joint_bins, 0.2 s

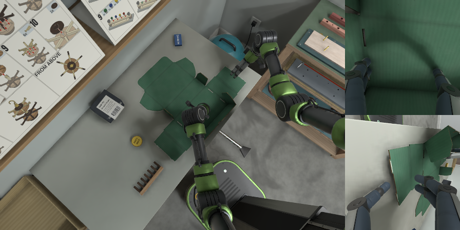R joints 33 24 64 5 -88 -125, 530 -408 39, 2 69 -72, -6 72 69, 51, tips 0 -35 146, 12 33 147, -12 33 147. L joints -32 13 79 33 -69 122, 483 -93 16, 1 1 -100, 10 -99 -1, 126, tips 0 75 145, 12 -73 147, -12 -74 147. Torso joints 740. Base. Camera 328 210 1159, 22 -18 -96, -66 -75 -1

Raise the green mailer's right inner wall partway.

127 127 130 135 123 128 105 128 128 128 128 128 128 128 128 128 128 128 128 128 128 128 235 128 128 128 128 128 128 128 128 128 128 128 128 128
